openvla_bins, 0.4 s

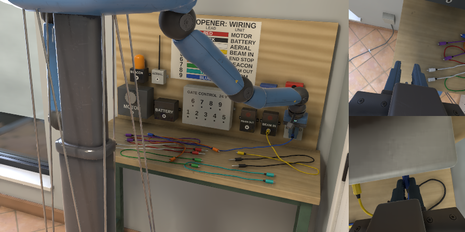R 531 84 1620, 11 74 66, 94 15 -32, 13. L -397 -63 1659, 11 75 65, 94 14 -32, 26. Base. Camera 699, 3 -94 -34

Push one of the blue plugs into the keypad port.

130 127 131 128 128 128 0 128 128 128 128 128 128 70 128 128 128
